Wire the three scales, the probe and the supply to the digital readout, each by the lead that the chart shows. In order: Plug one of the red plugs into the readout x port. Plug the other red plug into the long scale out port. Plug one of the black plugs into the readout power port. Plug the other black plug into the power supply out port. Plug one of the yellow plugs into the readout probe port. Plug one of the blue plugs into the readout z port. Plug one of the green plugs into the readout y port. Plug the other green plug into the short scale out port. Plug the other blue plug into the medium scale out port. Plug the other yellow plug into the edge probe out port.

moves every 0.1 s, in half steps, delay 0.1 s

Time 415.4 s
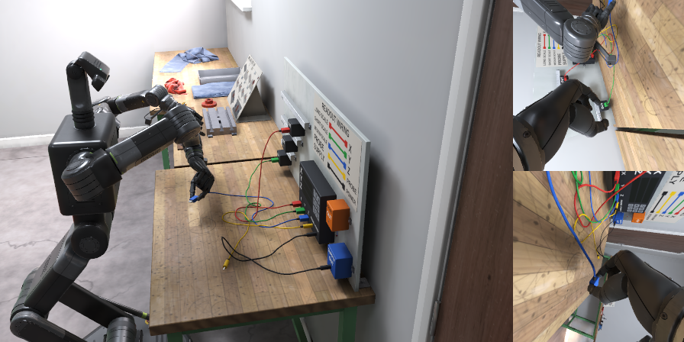C527 R442709616464561430588499453006t520532624i515562625m507545563r490543556l478542551e439635596 L438682701562570536450500586020t515478624i515429625m507456574r490459566l479461560e331668736

R503496496502490500500
R507494497502480500500t498520493i504478492e503496494
R511492496500472500500t497518494i503479493e508502491
R513492496500466502500t497517494i503481493e508500489
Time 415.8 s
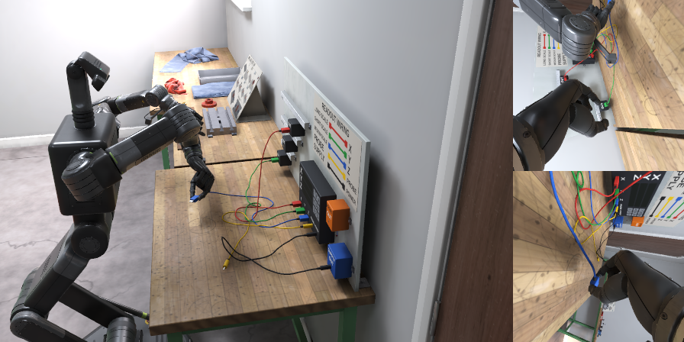C527 R443709616468562428591500459007t519532624i515563625m507545563r490543556l478542551e439634595 L438682701562570536450500586020t515478624i515429625m507456574r490459566l479461560e331668736

R513492494500462502500t498516495i503481494e509496485
R513490494500460500500t500516495i503482494e511498482
R513490494500460500500t501515495i503483494e512498480
R514490492502462500500e514500476
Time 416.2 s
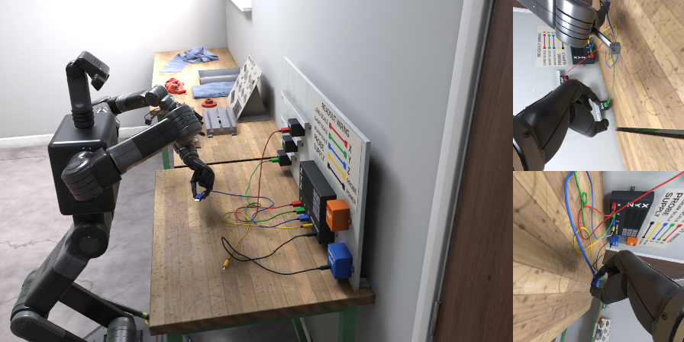C527 R446707615487561422599500484007t515531625i515562626m507545563r490543556l478542551e441633592 L438682701562570536450500586020t515478624i515429625m507456574r490459566l479461560e331668736

R515490495502462500500e515498474
R515490496500462500500i503484495e515500474
R514490502500460500500e512504480
R513488508500462500500e512502478
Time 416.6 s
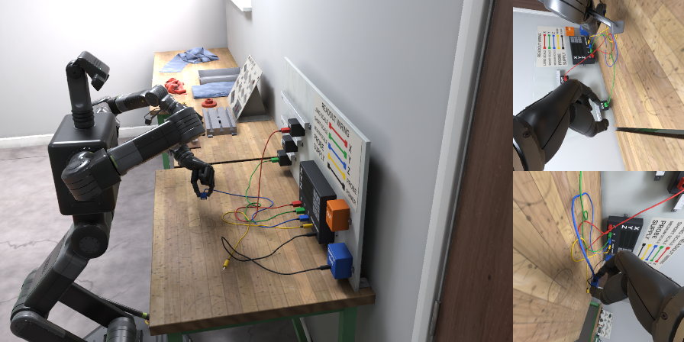C527 R450705614509562422599500512008t515531624i516562626m507545563r490543556l478542551e444633586 L438682700562570536450500586020t515478624i515429625m507456574r490459566l479461560e331668736

R513484519500462500500e512504480
R514484527500462500500e509506485
R514482535500460500500e509506485
R516480539500460500500t502515496i501484495e508510487
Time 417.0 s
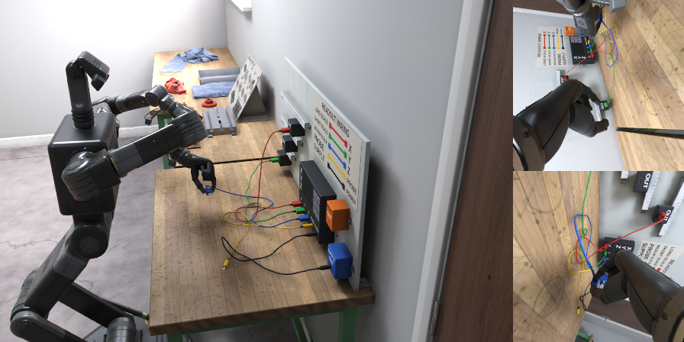C527 R453702618530562427592500538007t515531624i517562626m507545563r490543556l478542551e447634582 L438682701562570536450500586020t515478624i515429625m507456574r490459566l479461560e331668736

R516478539502462500500e509510485
R516480539502462500500e511514482
R516480539500460500500i503485495e512514480
R516480539500460500500e512512476
